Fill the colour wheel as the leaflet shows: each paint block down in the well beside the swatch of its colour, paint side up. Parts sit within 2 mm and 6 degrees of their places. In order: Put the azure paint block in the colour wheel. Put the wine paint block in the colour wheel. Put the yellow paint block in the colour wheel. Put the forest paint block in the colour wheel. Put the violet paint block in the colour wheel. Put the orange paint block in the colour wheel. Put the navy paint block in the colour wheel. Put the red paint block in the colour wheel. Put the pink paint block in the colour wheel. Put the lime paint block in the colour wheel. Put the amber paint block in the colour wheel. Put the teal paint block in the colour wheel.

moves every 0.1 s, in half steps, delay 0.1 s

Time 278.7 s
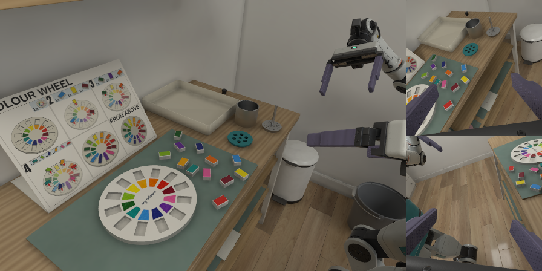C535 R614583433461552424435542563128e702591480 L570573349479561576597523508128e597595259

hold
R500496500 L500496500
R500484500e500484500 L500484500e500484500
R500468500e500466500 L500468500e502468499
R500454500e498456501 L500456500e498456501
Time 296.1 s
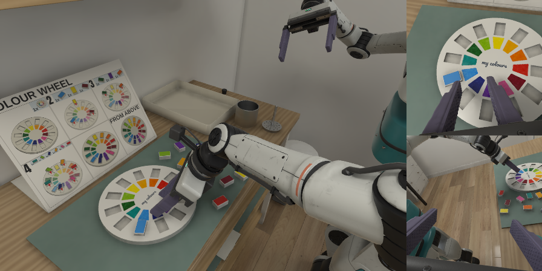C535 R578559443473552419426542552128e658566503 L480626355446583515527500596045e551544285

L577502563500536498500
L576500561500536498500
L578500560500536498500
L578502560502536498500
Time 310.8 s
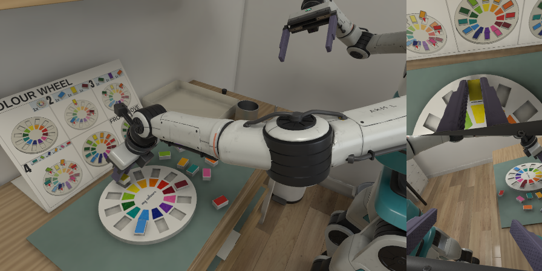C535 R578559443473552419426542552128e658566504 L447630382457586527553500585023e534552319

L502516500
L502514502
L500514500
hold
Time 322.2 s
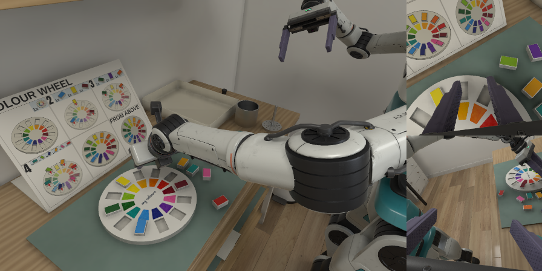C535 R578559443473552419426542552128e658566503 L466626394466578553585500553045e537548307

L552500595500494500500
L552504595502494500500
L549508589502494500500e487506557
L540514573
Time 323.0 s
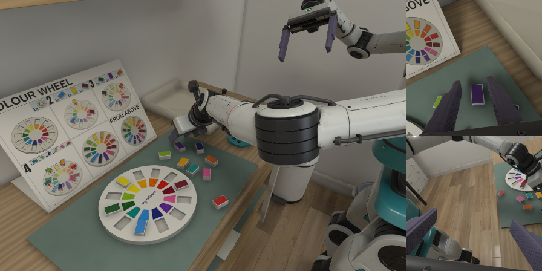C535 R578559443473552419426542552128e658566503 L484629428462577551581500559045e532550327

hold
L500502500500500500488
L502518498500504500500
L504532497500508500500
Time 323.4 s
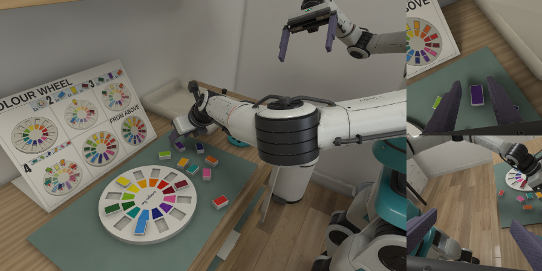C535 R578559443473552419426542552128e658566503 L484629428462577552581500559045e532551327

L502532498
L500524500500502500500
L502514500
hold
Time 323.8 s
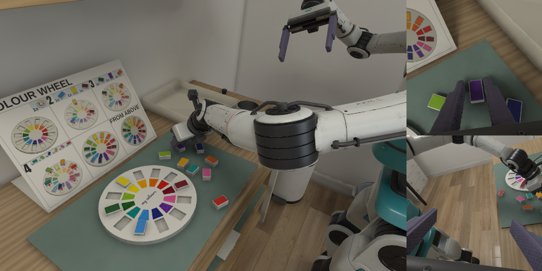C535 R578559443473552419426542552128e658566503 L484635428464577553583500556033e532553327

L500500500
hold
L500500500500500500467
hold
hold
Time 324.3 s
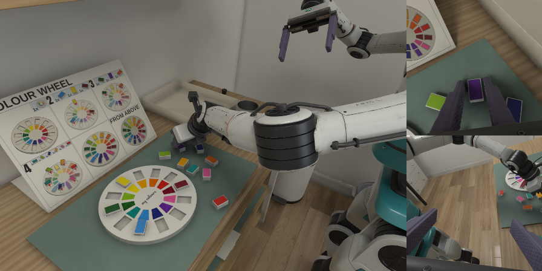C535 R578559443473552419426542552128e658566503 L484636428465577553583500556033e532554327

hold
hold
hold
L500480500
L500462500
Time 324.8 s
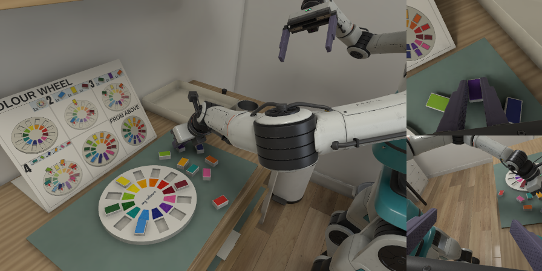C535 R578559443473552419426542552128e658566503 L485635428465577553583500556023e532554327

L501456492500498500500
L500462476500496500500e500474474
L500470451500492500500
L503480429500488498500
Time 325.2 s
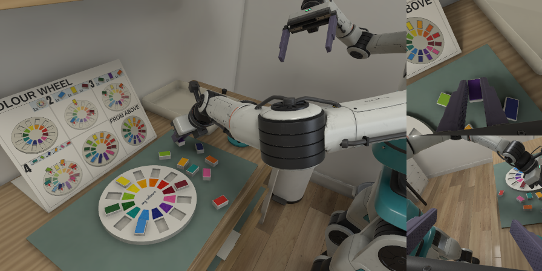C535 R578559443473552419426543552128e658566503 L484626424463577552582500558023e532549323

L503488415500486498500
L503496406500484500500
L505502404500484500500
L505502402500484500500
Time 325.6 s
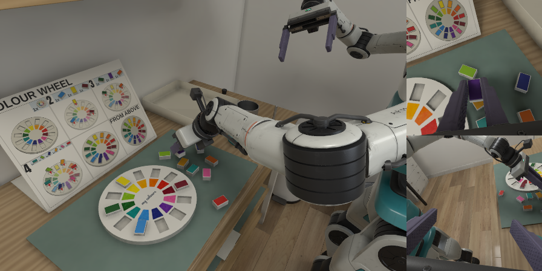C535 R578559443473552419426542552128e658566503 L485624404457577548574500567023e537547307

L503500402500484500500
L503502402500484498500
L503500402498484498500
L505502402498484500500
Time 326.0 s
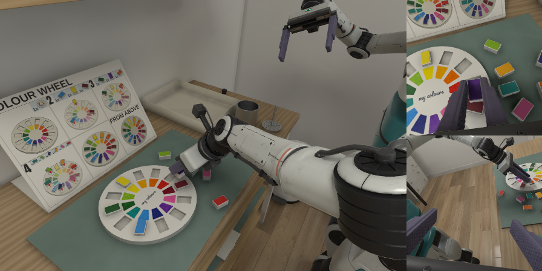C535 R578559443473552419426543552128e658566503 L486624382452577542565500576023e545545292

L505506404500484500500
L503512406500484500500
L502516423500486500500
L503520445500490500500
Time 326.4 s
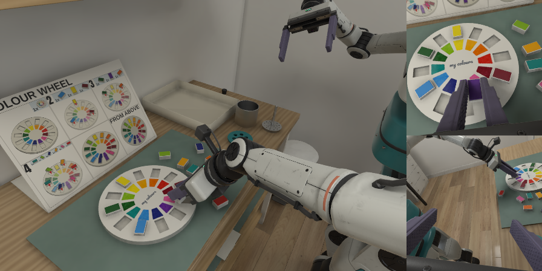C535 R578559443473552419426542552128e658566503 L487626361447577535556500583023e556542280

L502514471
hold
hold
hold
L500510500
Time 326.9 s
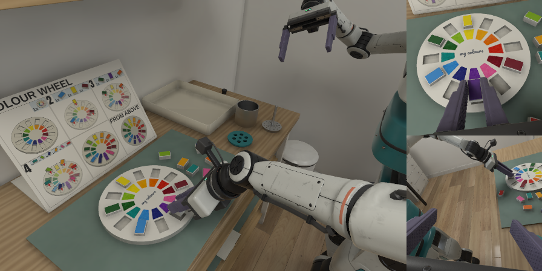C535 R578559443473552419426542552128e658566504 L488628356446577534553500585023e559541277

L500522502
L500522502
L502516500
L502514498
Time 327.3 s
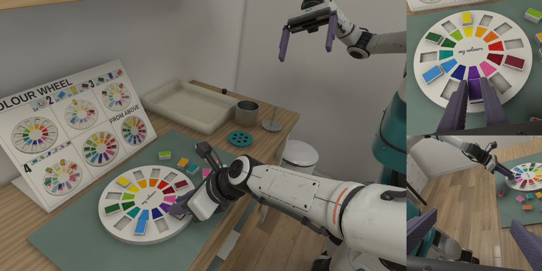C535 R578559443473552419426542552128e658566504 L487632356446577534553500585023e558541278

L500514500
hold
L500502500
hold
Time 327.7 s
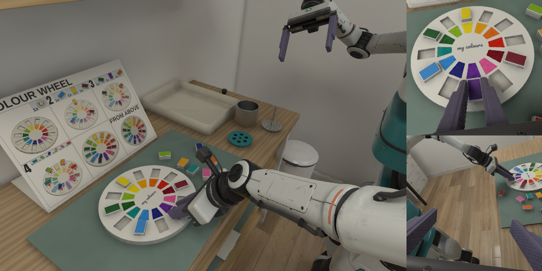C535 R578559443473552419426542552128e658566504 L488634356446577534553500585023e557542279

hold
L500502500500500500510
hold
hold
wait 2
